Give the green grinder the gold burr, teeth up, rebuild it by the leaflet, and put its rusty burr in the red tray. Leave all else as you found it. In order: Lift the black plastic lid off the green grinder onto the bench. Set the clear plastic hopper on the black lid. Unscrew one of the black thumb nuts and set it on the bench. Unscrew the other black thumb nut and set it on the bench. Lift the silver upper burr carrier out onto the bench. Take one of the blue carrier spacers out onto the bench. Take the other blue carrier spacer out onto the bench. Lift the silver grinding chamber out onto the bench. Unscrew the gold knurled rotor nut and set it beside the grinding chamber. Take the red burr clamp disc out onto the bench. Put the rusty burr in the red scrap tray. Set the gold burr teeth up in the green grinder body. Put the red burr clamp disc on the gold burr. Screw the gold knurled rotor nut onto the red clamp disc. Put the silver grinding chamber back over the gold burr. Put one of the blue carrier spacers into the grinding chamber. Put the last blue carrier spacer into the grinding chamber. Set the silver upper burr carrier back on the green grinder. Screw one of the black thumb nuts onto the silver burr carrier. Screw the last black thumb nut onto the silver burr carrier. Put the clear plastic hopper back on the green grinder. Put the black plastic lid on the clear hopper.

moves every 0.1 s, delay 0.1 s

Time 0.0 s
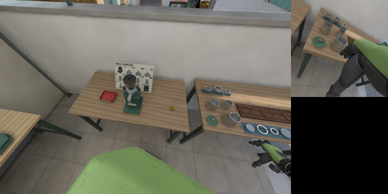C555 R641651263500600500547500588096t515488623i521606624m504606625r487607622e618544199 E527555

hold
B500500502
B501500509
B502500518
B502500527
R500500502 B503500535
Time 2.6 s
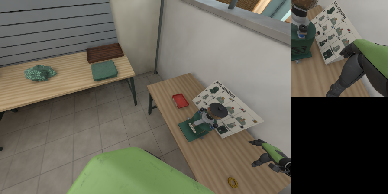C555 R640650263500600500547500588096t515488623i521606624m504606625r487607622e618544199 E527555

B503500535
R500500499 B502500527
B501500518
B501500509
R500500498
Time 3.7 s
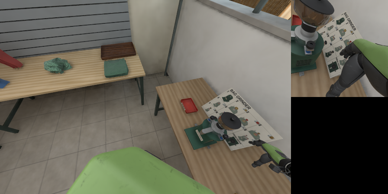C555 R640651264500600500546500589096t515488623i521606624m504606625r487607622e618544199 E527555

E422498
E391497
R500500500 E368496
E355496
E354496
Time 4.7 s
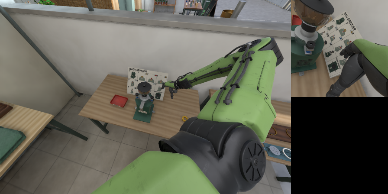C553 R531651377500600500440500580096t515488623i521606624m504606625r487607622e579545329 E462553

hold
hold
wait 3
Ri500501500
Rt500495498i500506497m500503498r500501500
Rt498487494i500514492m500510494r500506497
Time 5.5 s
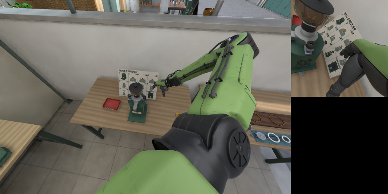C553 R524651378500600500437500577096t515487623i521606624m504607625r487607622e575545333 E460553

Rt500481488i500522487m500515491r500513492
Rt500482486i500520486m500516488r500520486
Ri500514488m500514489r500514489
Rt500495494i500508491m500509492r500509493
Ri500502496r500505495
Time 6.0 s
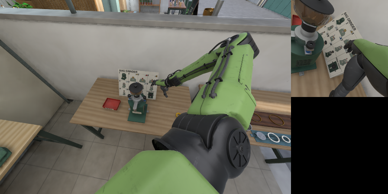C553 R524651378500600500437500577096t515465607i521630608m504629609r487627608e575545333 E460553

hold
R500498502501501500500t500504504i500490507m500494505r500493506
R500494507505502501500t500512510i500488510m500488510r500488510
R501489513509505501500i500489509m500489509r500488509
R503484519513507502500t500509506i500489508m500489508r500487508
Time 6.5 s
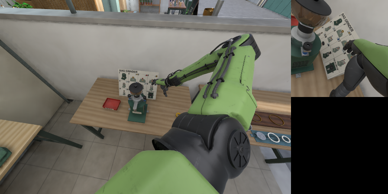C553 R525649382499600507440494579096t515473614i521619616m504620617r487619614e578546331 E460553

R504480522515509502500t500505504i500488508m500488508r500488507
R504478522515511502500t500504503i500488507m500488507r500489506
R504478520515512502500t500504502i500485505m500488504r500489503
R504478518514513501500t500504502i500486502m500488501r500489501
R505478516513514501500t500508504i500490501m500488500r500488500
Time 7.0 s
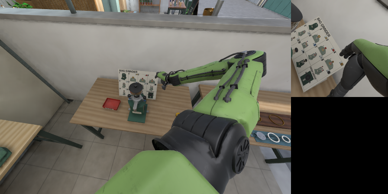C553 R527637394501594533457470585096t515482620i521598626m504601625r487600622e587556322 E460553

R504478513512515501500t500512505i500489500m500488500r500488500
R501480510510516502500t500512503i500489500m500488500r500488500
R497481506508517502500t500511502i500490500m500488500r500488500
R492482502505518502500t500511500i500490500m500488500r500488500
R484482497501519503500t500511500i500489500m500488500r500489500
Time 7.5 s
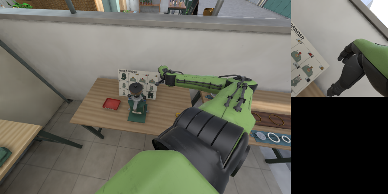C553 R528626399511588547485455588068t515499625i521581626m504582625r487581622e587582314 E460553

R475481491497517504500t500510500i500495500m500495500r500495500
R465481484492513505500t500511500i500496500m500496500r500497500
R459481479489509505500t500511500m500498500
R456482476487504505500t500511500
R455484476487500505500t501507499i500495499m500497499
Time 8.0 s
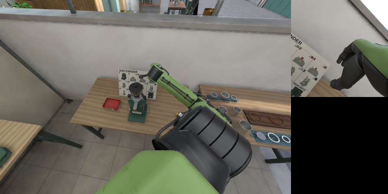C553 R509617389511595530508469595043t515516625i521574626m504574625r487574622e558611315 E460553

R455484476488496505500t500501500i500499500m500499500
R456484476489493504500t500502500i500501500
R456485477489490503500
R457487479491489503500m500501500
R465492485493490502500
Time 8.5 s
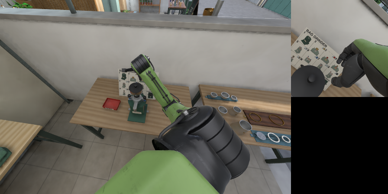C553 R484609377501599511496489599038t515520624i521573626m504573625r487574622e528617319 E460553

R476496491495492501500
R489499496
hold
hold
hold
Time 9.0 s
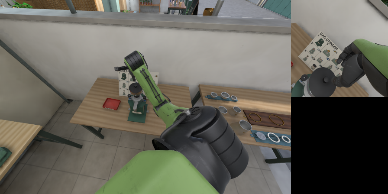C553 R478608374500600507489493599038t515520624i521573626m504574625r487574622e520617319 E460553

hold
hold
R499500500
hold
hold
R501509501499501500500
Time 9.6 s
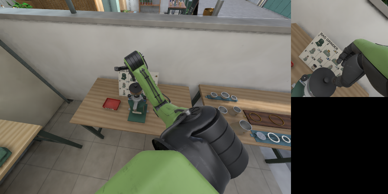C553 R478608374500600506489494599038t515520624i521573626m504574625r487574622e520617319 E460553

R502520502497503500500
R502528502496503500500
R502531502496503500500
R501532502
R500530501499500500500t500504500i500495500m500496500r500496500
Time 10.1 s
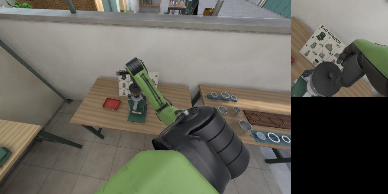C553 R479623375500600500494500600038t515520624i521573626m504574625r487574622e524621313 E460553

R500524500t500505500m500495500r500495500
R500517500500499500500t500505500i500494500m500495500r500495500
R500509500t500505500i500494500m500495500r500495500
Rt500504500i500494500m500495500r500495500
Rt500504500i500494500m500495500r500495500
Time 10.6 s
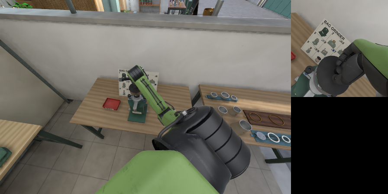C553 R479631375500600500493500600023t515528625i521564626m504566625r487566622e526623310 E460553

Rt500505500i500494500m500495500r500495500
Ri500494500m500495500r500495500
Rt500499500i500499500m500495500r500495500
Ri500499499m500495500r500495500
Rt500508498i500494498m500500499r500494500
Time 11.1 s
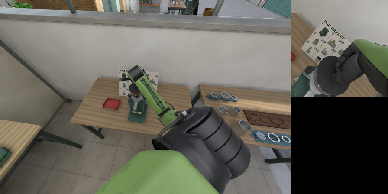C553 R479630375500600500493500600017t515528625i521560626m504559626r487558622e526623310 E460553

Rt501515496i500491498m500500499
hold
R500498499m500498499
R500491499
R498483499i499491497
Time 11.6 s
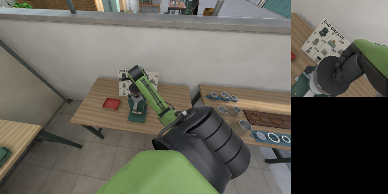C553 R479629375500600500493500600014t515531624i522560626m504560625r487554622e526623310 E460553

R490482494500496500500
R482485487500491500500t502512497m501497499
R475491480500486500500t502513496i499490496
R470495477500483500500t502515496i499489496m500496499
R468498475499482500500m500496498
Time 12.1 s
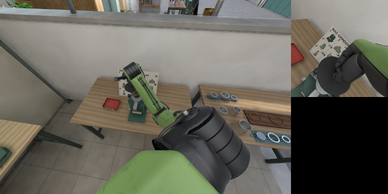C553 R469623368500600500474500597014t515531624i521559626m504560625r487554622e517624308 E460553

R467500475500481500500t503515496
R467507475500481500500
R468516476500482500500
R472529478500484500500
R476541481500487501500
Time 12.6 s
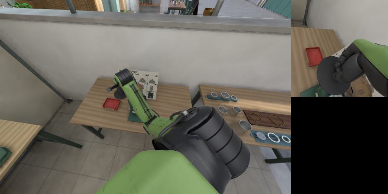C553 R453629356500600500443500582013t515531624i521559626m504560625r487554622e505628296 E460553

R482548486500491501500
R487551490500494501500
R489552491500495500500
R489553491500495500500
R489552492500496500500
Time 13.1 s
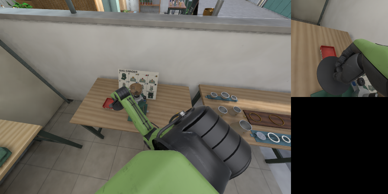C553 R445657350500600500433500574013t516531624i521559626m504560625r487554622e507633281 E460553

R489552492500497501500
R490552492500497501500
R490552492500497500500
R490552492500497500500
R490552492500498501500
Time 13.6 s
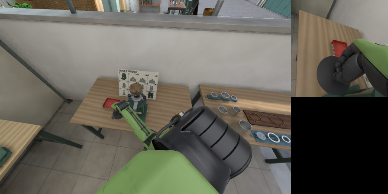C553 R439685345500600499428501570013t516531624i521559626m504560625r487554622e506634276 E460553

R490552492500498501500
R490550492
R491547494500499501500
R493542496i499488496m500497499
R496530498
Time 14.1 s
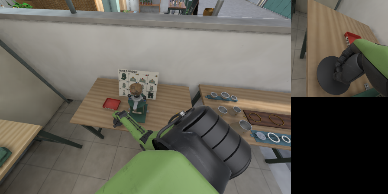C553 R434712342499600499427500568013t516531624i521559626m504560625r487554622e500631281 E460553

R499518499
R501508500
hold
hold
R500500500
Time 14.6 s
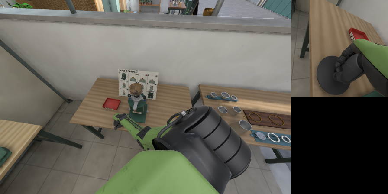C553 R434717342499600499427500568013t516531625i521559626m504560625r487554622e498630284 E460553

Rt501511497i499491497m500498499
Rt500504499i500497499m500499500
Rt500499500i500501500m500501500r500501500
Rt500498500i500502500m500502500r500503500
Rt500497500i500503500m500504500r500504500
Rt500496500i500504500m500505500r500505500
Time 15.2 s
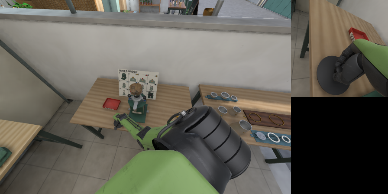C553 R434717342499600499427500568018t515529625i522562626m504561625r487556622e498630284 E460553

Rt500493500i500510499m500508500r500513500
Rt500496500i500508499r500511500
Rr500509500
Ri499501500
hold
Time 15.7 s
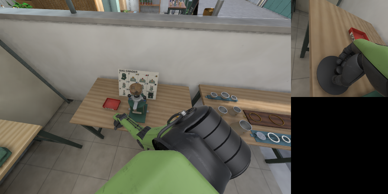C553 R434717342499600499427500568033t515523625i522571625m504570625r487570622e498630284 E460553

R500499500
hold
R500499500
R500498500t500497500i500503500m500504500r500504500
R500491500500499500500t500488500i500511500m500512500r500512500
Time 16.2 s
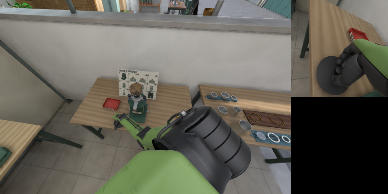C553 R434716342499600499427500568034t515523625i521571625m504571625r487572622e498630284 E460553

R500482500t500480500i500519500m500520500r500520500
R503471502500500500500t500475500i500524500m500524500r500523500
R507462505500501500500t500475498i500525498m500525499r500522499
R512456509500502500500t500477493i500523493m500524495r500520496
R515453511500504500500t500485494i500514494r500516495
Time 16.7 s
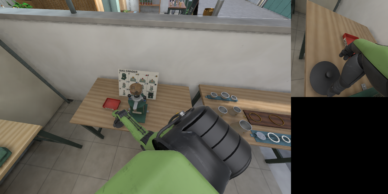C553 R437699344499600499428500569096t515487623i521607623m504607624r487605621e505633277 E460553

R515452512500505500500r500510496
R515451513500505500500
R516452512500505499500
R516452512500505499500
R516452513500506499500
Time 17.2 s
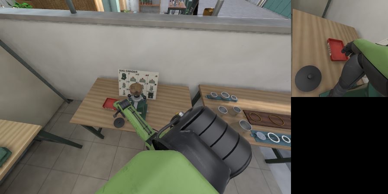C553 R445673350499600500434500575096t515480619i521614620m504614621r487615617e511634278 E460553

R515451513500507500500
R515452513500507500500
R515452513500508499500
R516452513500508499500
R516452513500509499500
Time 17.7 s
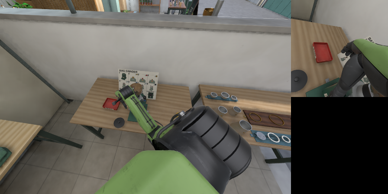C553 R454647357499600500445499584096t515480619i521614620m504615621r487615617e512632289 E460553

R518453514500511500500
R520457516500513500500
R525469519499515499500
R529482522499517499500
R531493524500518499500
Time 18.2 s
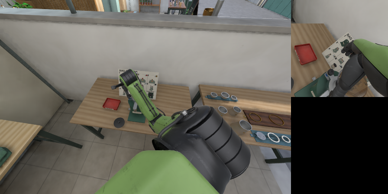C553 R466628366500600499469500595096t515480619i521614620m504615621r487615617e516626304 E460553

R531501524500517500500
R526508520500514500500
R520512515500510500500
R511514509501505500500
R505516503
